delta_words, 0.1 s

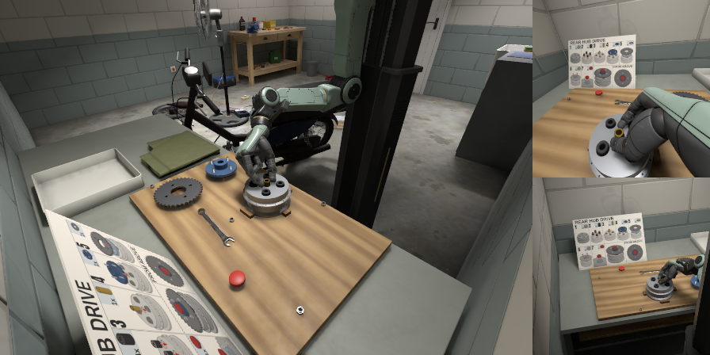R -9 432 621, 38 77 -50, -81 2 -59, 9, tips 21 37 148, 21 77 149, 8 54 76, -13 52 67. Base. Camera 534, -1 56 83, 100 2 0

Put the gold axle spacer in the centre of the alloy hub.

R right 1 down 1 tipaway 0 open 7t499496500i499505501m500500500r500500500 B500500500
